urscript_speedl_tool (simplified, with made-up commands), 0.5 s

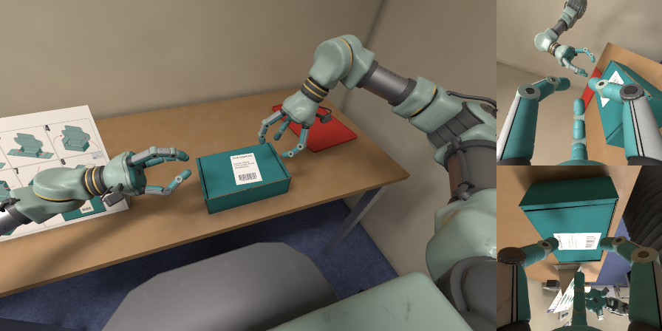R 77 371 423, -46 88 -10, -24 -23 -94, 66, tips 0 -41 147, 35 21 146, -35 21 146. L -146 327 307, 96 -2 29, 24 63 -74, 32, tips 0 24 147, 20 -12 146, -21 -12 147. Base. Head -17 47. Camera 1338, 0 74 67, 100 0 0

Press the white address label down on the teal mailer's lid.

right: speedl(in_tool([0.114, -0.051, -0.129, 0.00, 0.00, 0.00]), a=5)
right: rq_move(136)
right: set_thumb([0.000, 0.000, 0.000])
right: set_index([0.000, 0.000, 0.000])
right: set_middle([0.000, 0.000, 0.000])
left: speedl(in_tool([0.000, 0.000, 0.001, 0.00, 0.00, 0.00]), a=5)
left: rq_move(199)
left: set_thumb([0.000, 0.000, 0.000])
left: set_index([0.000, 0.000, 0.000])
left: set_middle([0.000, 0.000, 0.000])
set_base([0.000, 0.000, 0.000])
set_head([0.00, 0.00])
